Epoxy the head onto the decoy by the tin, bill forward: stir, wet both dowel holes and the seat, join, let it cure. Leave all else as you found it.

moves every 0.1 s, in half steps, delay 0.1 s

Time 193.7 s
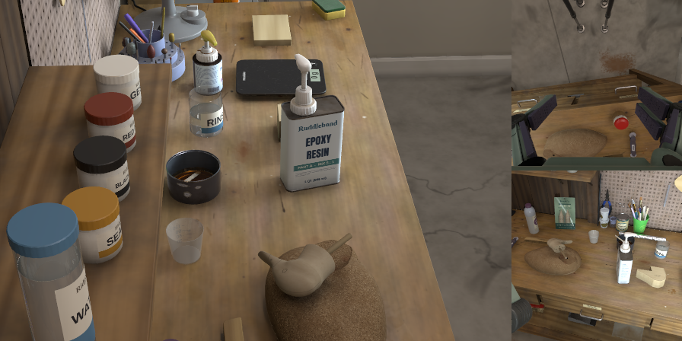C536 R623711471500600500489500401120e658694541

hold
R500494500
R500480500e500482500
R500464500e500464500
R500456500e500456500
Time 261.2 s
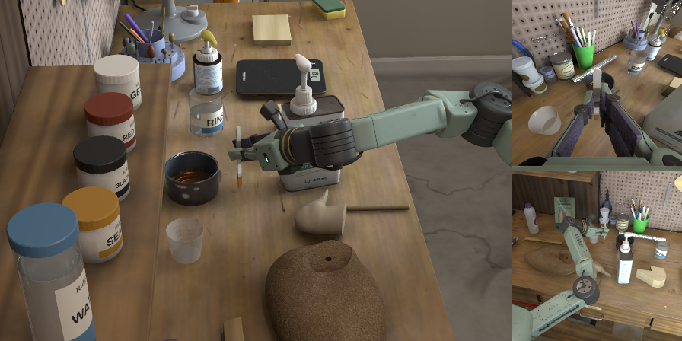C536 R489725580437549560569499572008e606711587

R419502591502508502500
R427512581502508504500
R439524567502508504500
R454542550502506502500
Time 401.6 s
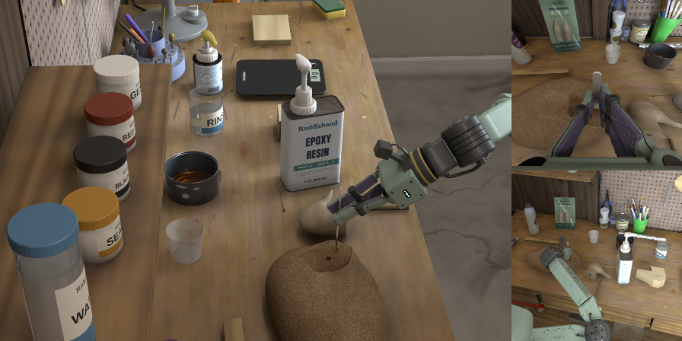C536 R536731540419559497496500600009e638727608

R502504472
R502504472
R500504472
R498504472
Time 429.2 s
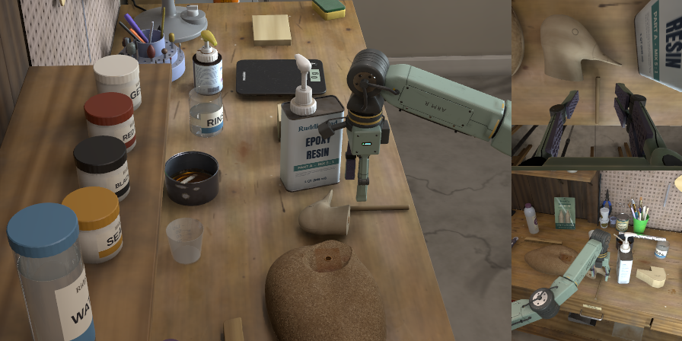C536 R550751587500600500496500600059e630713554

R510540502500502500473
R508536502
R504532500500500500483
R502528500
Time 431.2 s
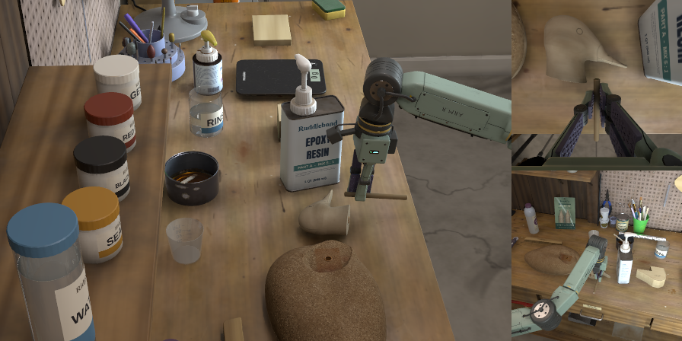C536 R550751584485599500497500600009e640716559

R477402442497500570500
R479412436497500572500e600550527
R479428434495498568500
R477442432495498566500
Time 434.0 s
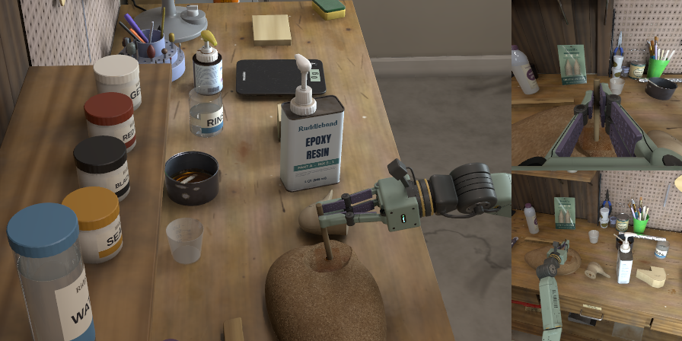C536 R530728534402521496495500600009e665758564

Re504496502
R500500500
hold
hold
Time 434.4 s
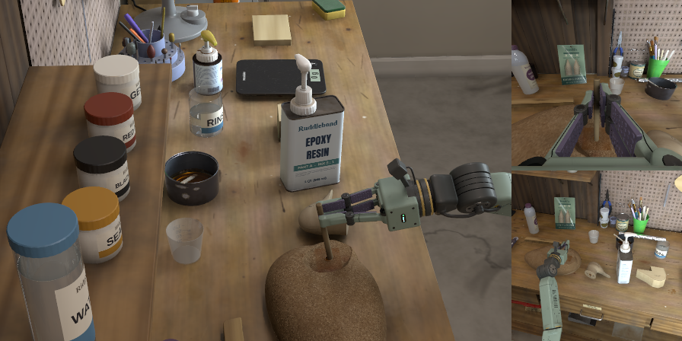C536 R530728534402520496496500600009e665757564

R500504500
R500508500
R498508500
hold
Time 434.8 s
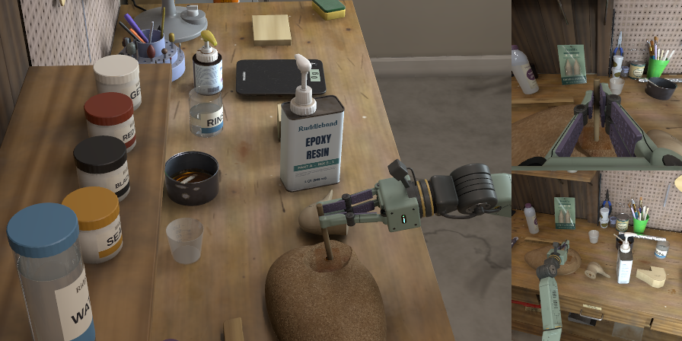C536 R530728534402520496496500600009e665758564

R496506500
R494504500
R494504500
R494504500
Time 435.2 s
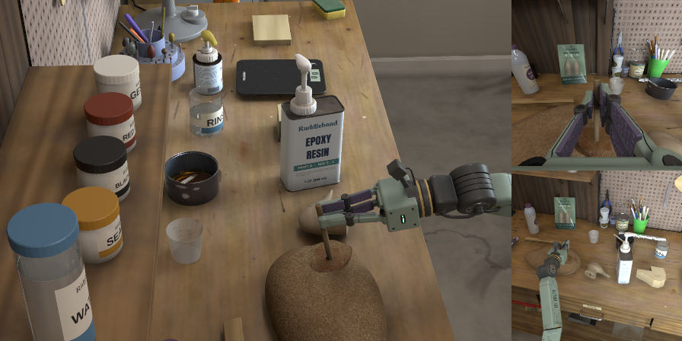C536 R529728534402521496496500600009e665757564

R494504500
R494502500
R494502500
hold
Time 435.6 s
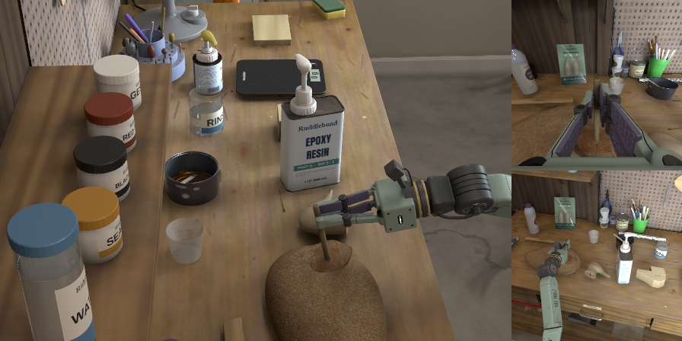C536 R529729534402521496496500600009e664758564

R502502498500500508500
R510502500500500516500
R514504500500500520500
R516504502498500520500
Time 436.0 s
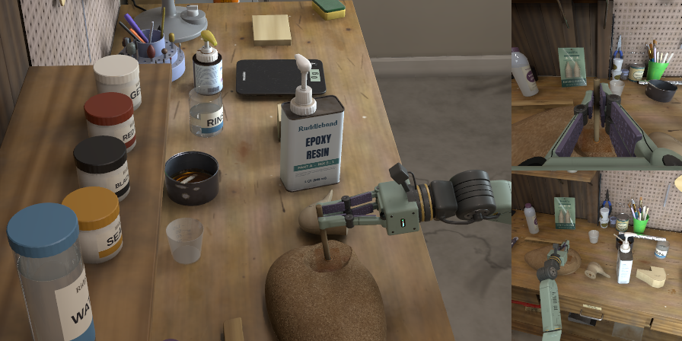C536 R530729534401514496496499600009e665761563

R516504500498500520500
R516504500500500520500
R512504500
R506502500500500504500
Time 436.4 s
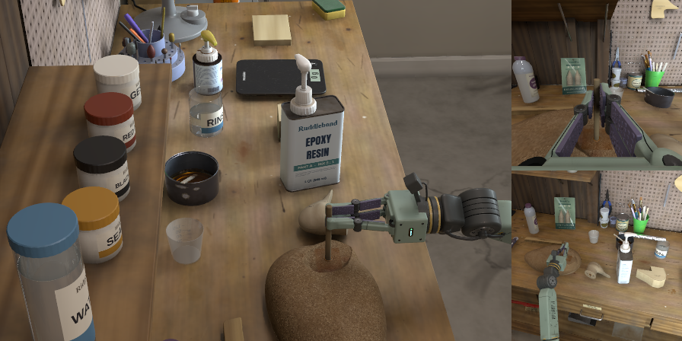C536 R533730534400500496496499600009e669774558

R502500500
hold
hold
R500514500
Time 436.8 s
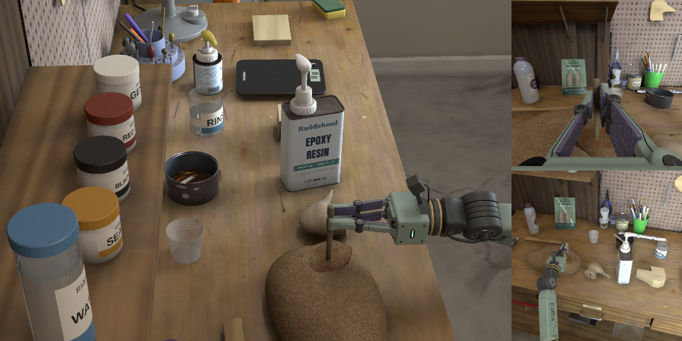C536 R534730534400500496496499600009e670776558

R500530500
R500536500
R500534500
R500532500
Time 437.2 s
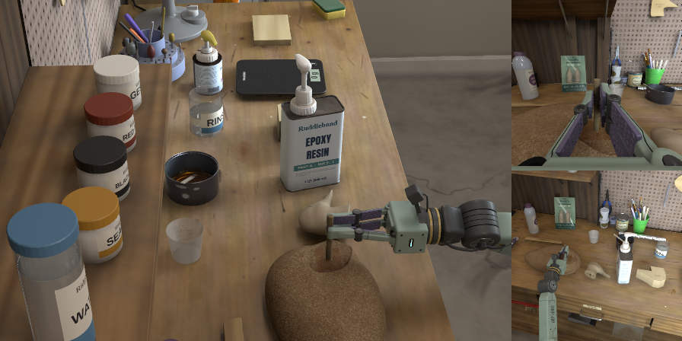C536 R534736534400500496496499600009e671780556

R500532500e512514492
R500526500
R500516500
hold
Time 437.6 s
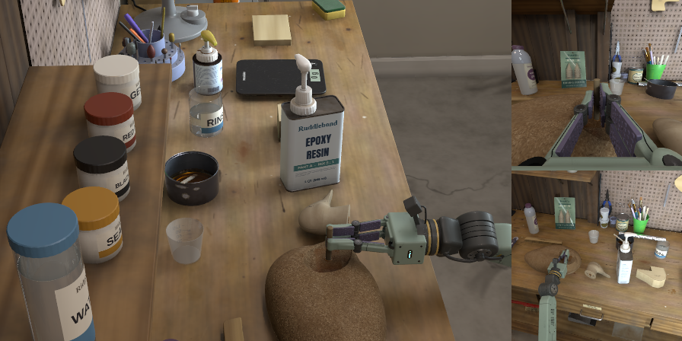C536 R534742534400500496496499600009e673784553

hold
hold
R500500500500500500500
hold
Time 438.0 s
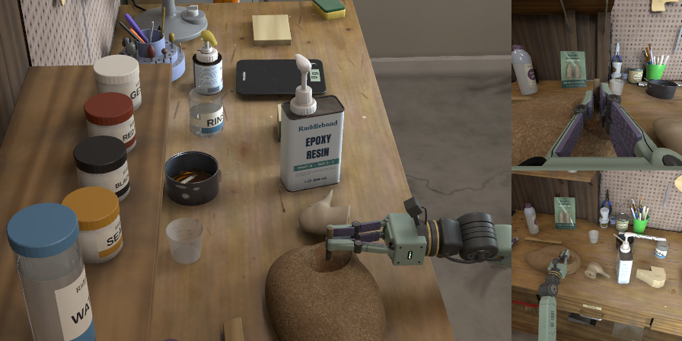C536 R534742534400499496496499600009e673784553

hold
hold
R498502500500500500521
hold
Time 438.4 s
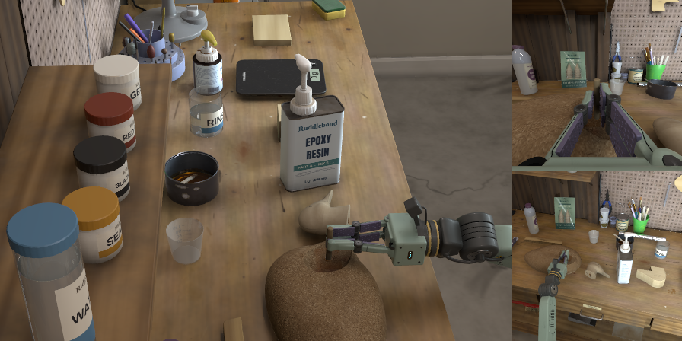C536 R534742534400499496496499600009e673784553

R498502502500500498500
hold
hold
hold
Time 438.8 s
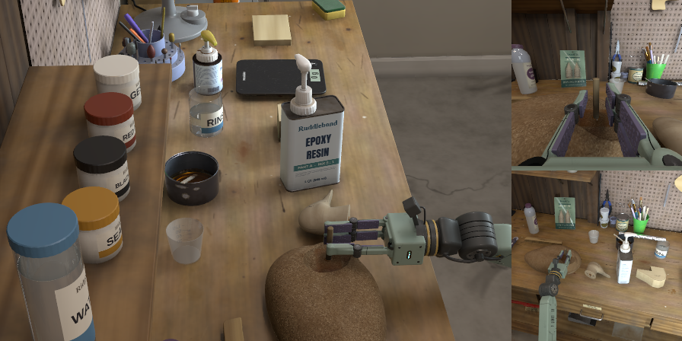C536 R534742534400500496496499600030e673784553

R508498500500500500510
R526490500
R542486502500500500520
R546484502
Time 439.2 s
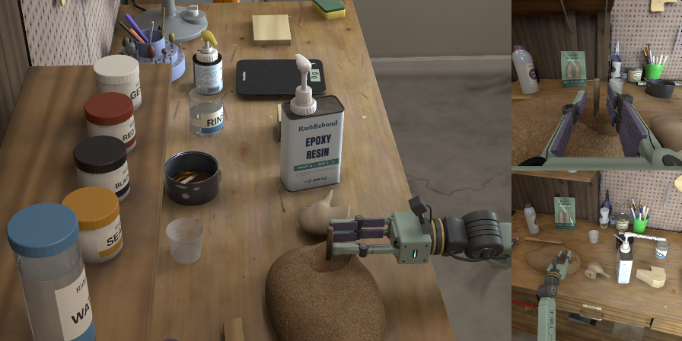C536 R537741534400500496496499600038e675784553

R538484508510498494514
R518484522534496480500e528408544
R504484536554494466506e521348562
R498482540560490461500e519310558
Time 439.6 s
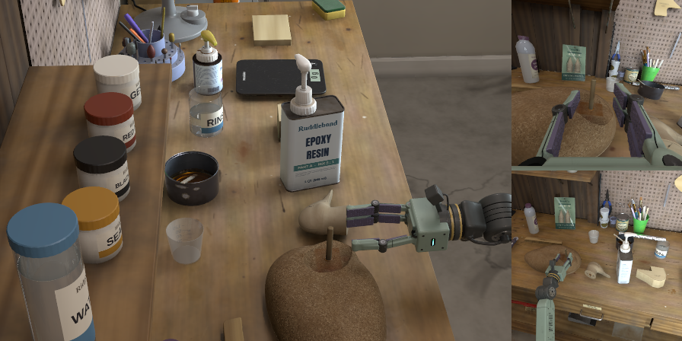C536 R543737537401510495494484598057e683775557

R500484540560486461508e512310536
R498486540560482459500
R498488538558478459509
R496494534556472462500
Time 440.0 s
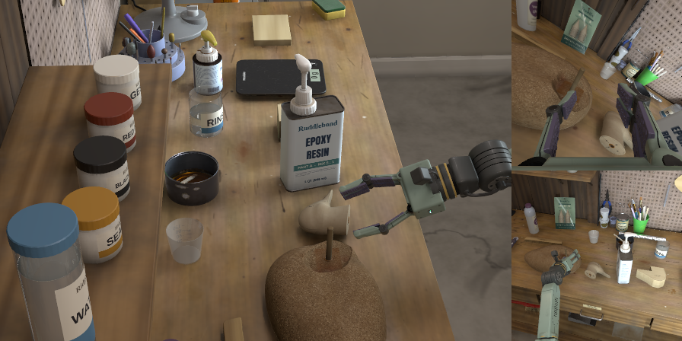C536 R543734546409540496473448581068e685736566

R494500534556468460508
R490508530552464460500
R488512528550460460508
R486516528546456460500
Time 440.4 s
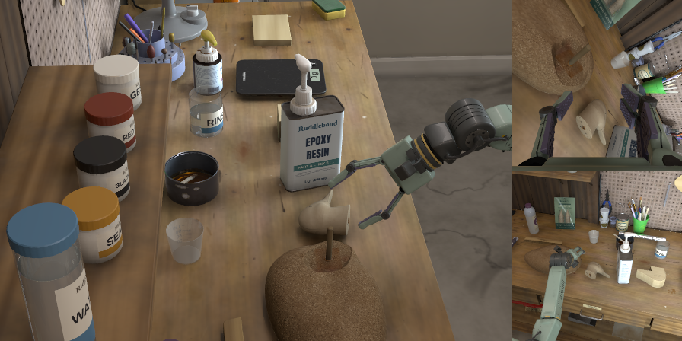C536 R542735553426567496439435545079e676717565

R486518526542454460509
R486518526538450460500
R486518528536448460509
R486518528532444460500
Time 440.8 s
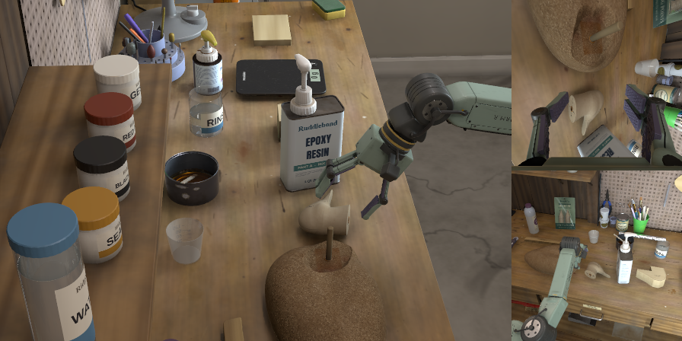C536 R539738559450586496414450501092e659710562

R486518528528442460509
R486518528522442460500
R486520528520442458508
R486520528514442460500
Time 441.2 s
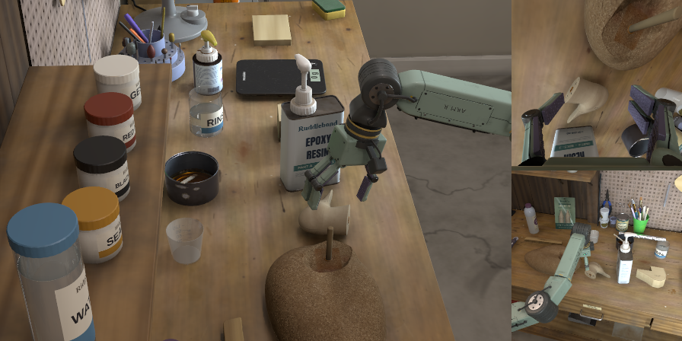C536 R536742565479598497413480455104e638707555

R488516524510446464500
R494510514506470478500
R498504506504490492500
hold
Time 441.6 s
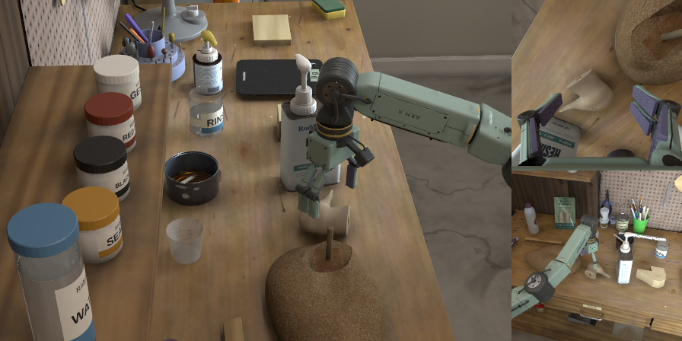C536 R534744568500600499429500430108e617707543

hold
hold
R500500500
hold
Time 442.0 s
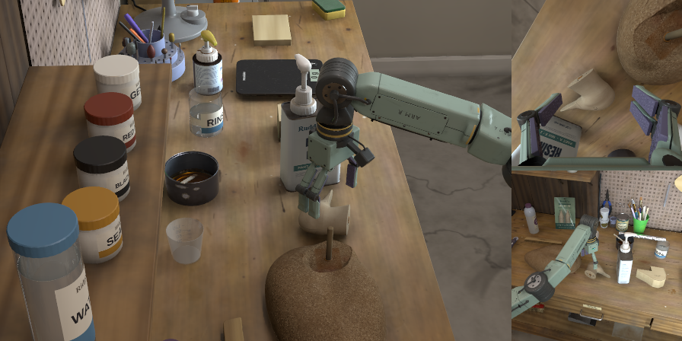C536 R534745569500600500429500430108e617707543

hold
R484518518500498500500
R470538532
R474552524500498500500
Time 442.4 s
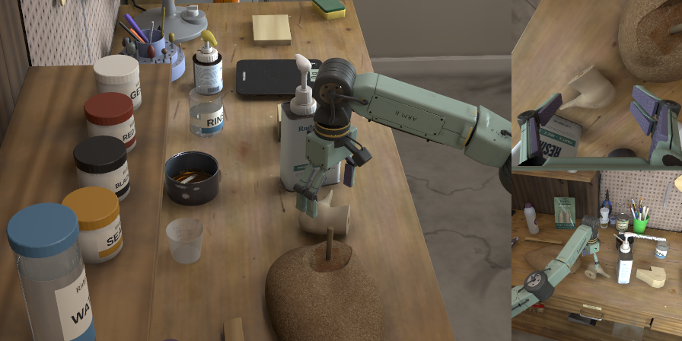C536 R532747571500600500429500429108e615708542

R488554512
R498550506
R500548502
R498542500
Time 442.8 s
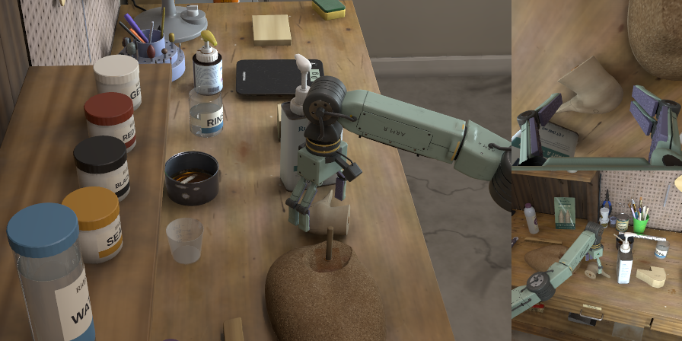C536 R530758574500600500430500429108e612714541

R500530500
R500514500
R500506500
hold
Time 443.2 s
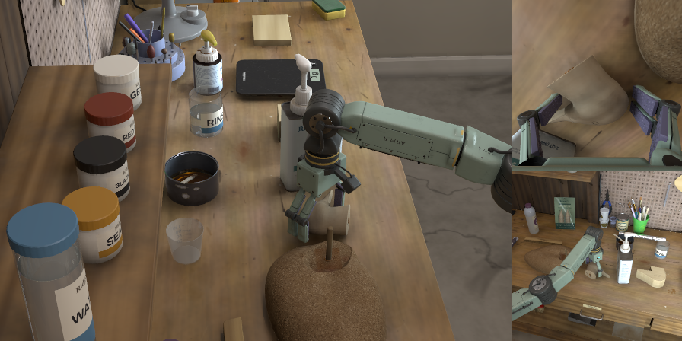C536 R530763574500600500430500429108e613717543

R500500500500500500462
hold
hold
hold
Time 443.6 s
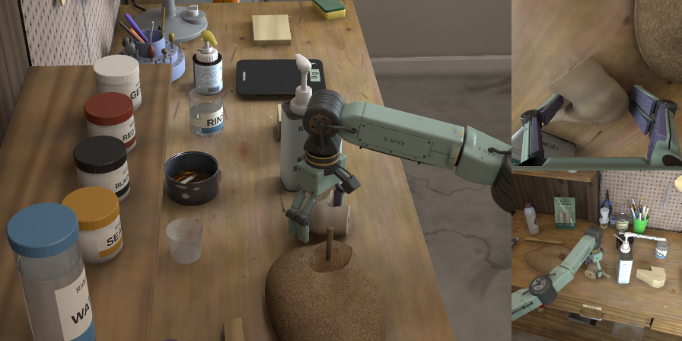C536 R530763574500600500430500429101e613717543

hold
hold
hold
hold
